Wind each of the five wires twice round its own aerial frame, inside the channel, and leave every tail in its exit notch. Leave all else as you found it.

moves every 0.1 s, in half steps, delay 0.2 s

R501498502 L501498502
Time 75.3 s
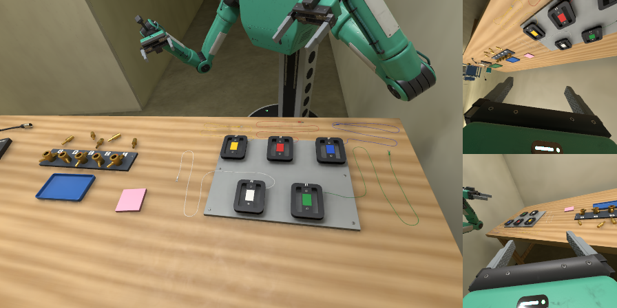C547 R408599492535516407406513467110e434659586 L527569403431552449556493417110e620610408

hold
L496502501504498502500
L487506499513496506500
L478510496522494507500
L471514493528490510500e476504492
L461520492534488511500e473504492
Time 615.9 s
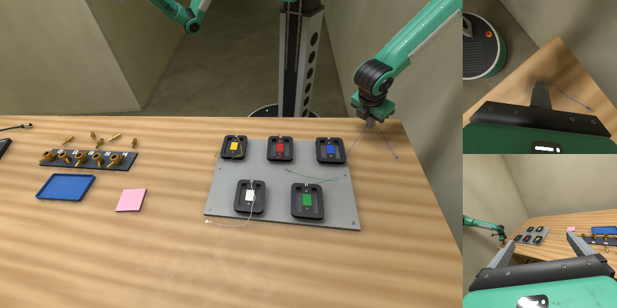C547 R408544492534516407406514468110e431603592 L594641395531594517553498415000e644532417

L410498538491450508500e466514477
L420498527493450514500e478508486
L432498517496448519500
L435498507496448519500
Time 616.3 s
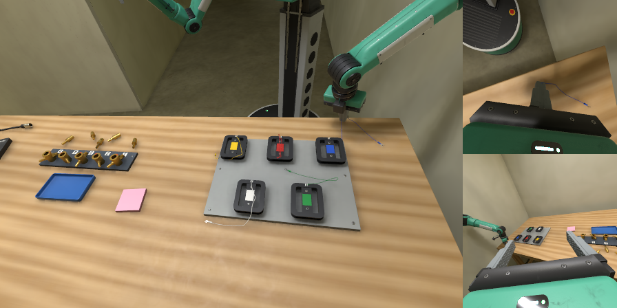C547 R407544492534516407406514468110e431603592 L575641405523596518580492441000e637536412

L435498500497448517500
L437498492498446511500
L437498485499444506500
L438498476497446502500
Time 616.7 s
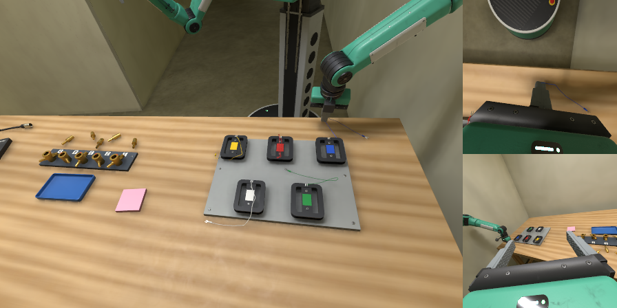C547 R408544492534516407406514468110e431603592 L560641406502598519597502476000e635537411

L441498470497446502500
L447498463495444503500
L453498459494446502500
L463498462496454501500
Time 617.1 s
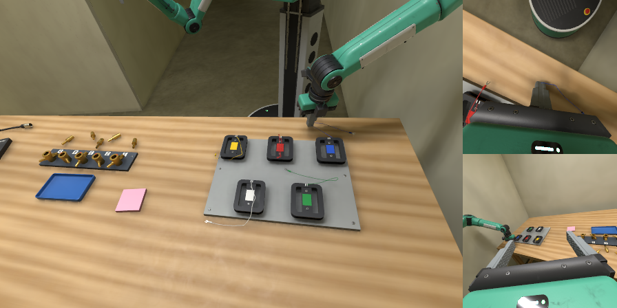C547 R407544492534516407406514468110e431603592 L546641400492598516598505518000e629540408

L473496467496466501500
L486496483496482501500
hold
L498498501
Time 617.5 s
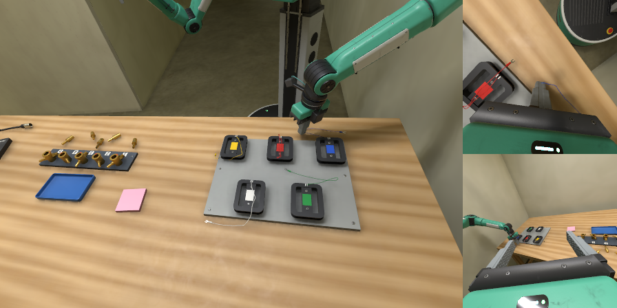C547 R408544492534516407406514468110e431603592 L539641392488599509586506550000e625542406

hold
L497498502
hold
hold
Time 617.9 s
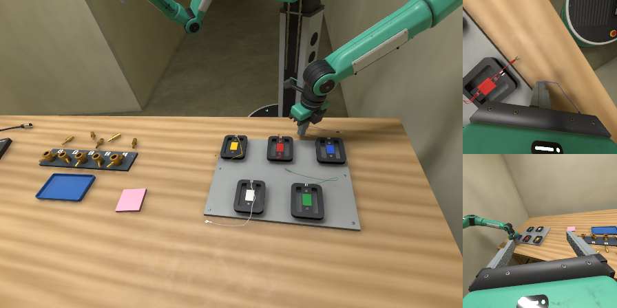C547 R408544492534516407406514468110e431603592 L538641391488599507585507552000e625543406

hold
hold
hold
hold
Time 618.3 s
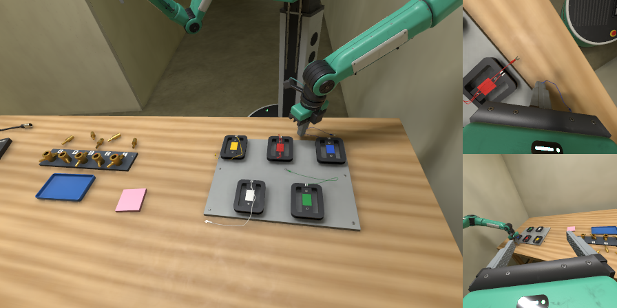C547 R408544492534516407406514468110e431603592 L538641391488599507585507552000e624543406

hold
hold
hold
hold
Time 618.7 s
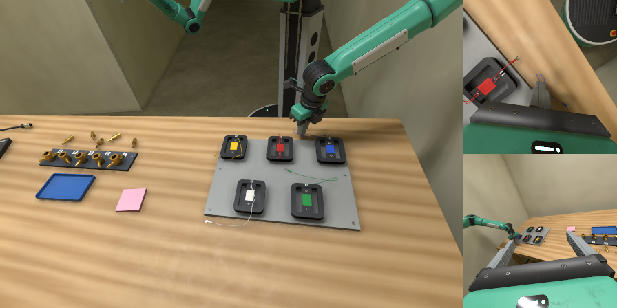C547 R408544492534516407406514468110e431603592 L538641391488599507585507552000e624543406

hold
hold
hold
hold
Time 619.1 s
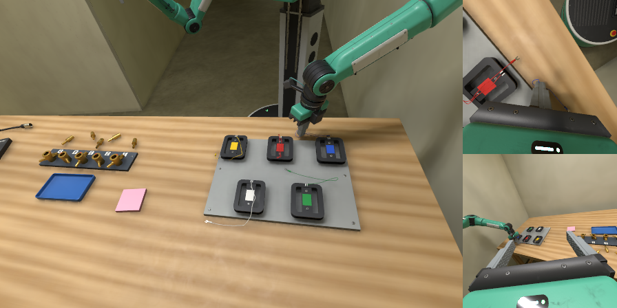C547 R408544492534516407406514468110e431603592 L538641391488599507585507552000e624543406

hold
hold
hold
hold
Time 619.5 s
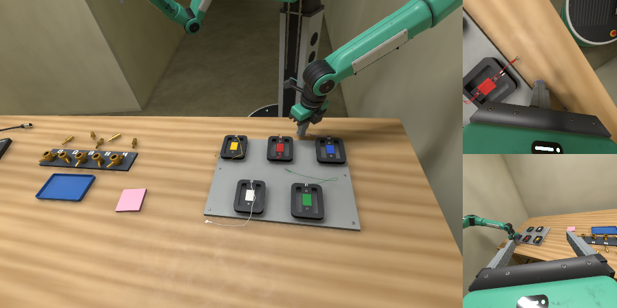C547 R408544492534516407406514468110e431603592 L538641391488599507585507552000e624543406

hold
hold
hold
hold
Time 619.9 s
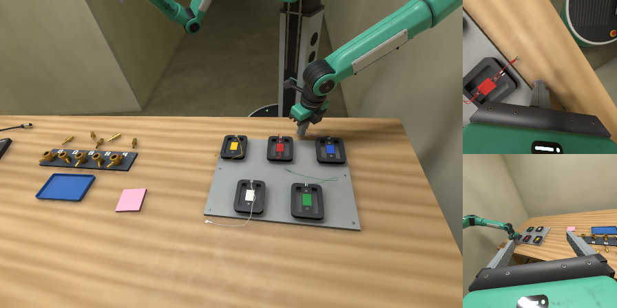C547 R408544492534516407406514468110e431603592 L538641391488599507585507552000e624543406

hold
hold
hold
L491498501500492500500e489498495
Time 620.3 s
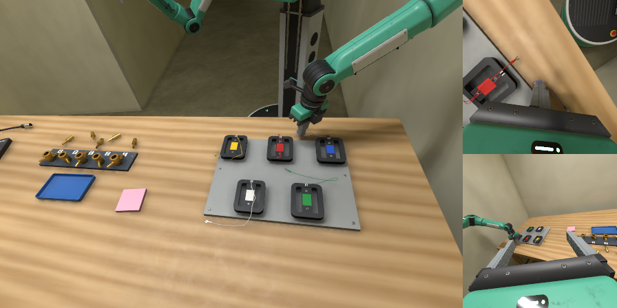C547 R408544492534516407406514468110e431603592 L538641391488599507585507552000e624543406

L486498500502482499500e483500492
L484496498503478501500
L486494500504480502500
L487486502508488512500
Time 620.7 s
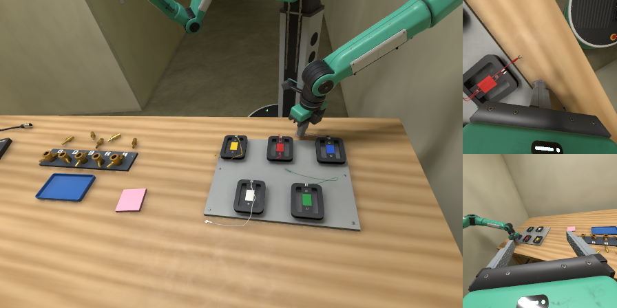C547 R408544492534516407406514468110e431603592 L538641390488599507581506558000e623542405

L486480504510496522500
R501498504 L488474508512500528500
L488472508513502530500
L489470505514502532500
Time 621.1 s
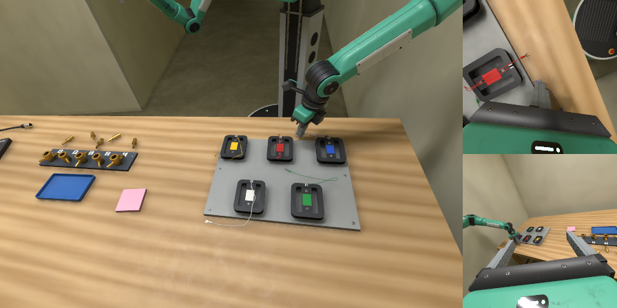C547 R408544492534516407406514468110e431603592 L537639389481598510574507567000e626541406

L491468504514502532500
L493466504512502533500
L492466503509498532500
R499500506 L486476486497488521500
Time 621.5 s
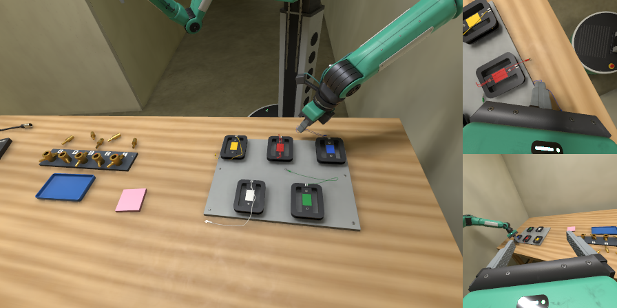C547 R408543492534516407406514468110e431603592 L537634389462590519571516568000e633539410

L477488470488478511500
L478494464481474503500
L483492461478474500500
L489492459479474497500
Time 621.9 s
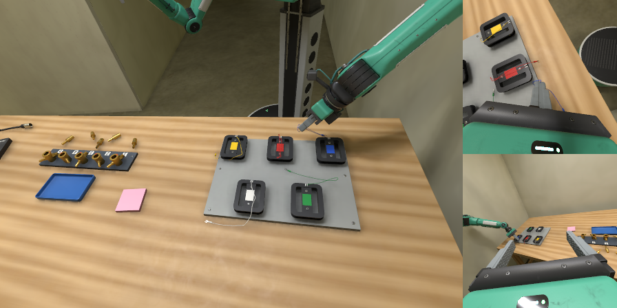C547 R408544492534516407406514468110e431603592 L537631385448584514562525574000e637537412

L494492458478474496500
L498492458478474493500
L504492456478474493500
L511492455479474490500
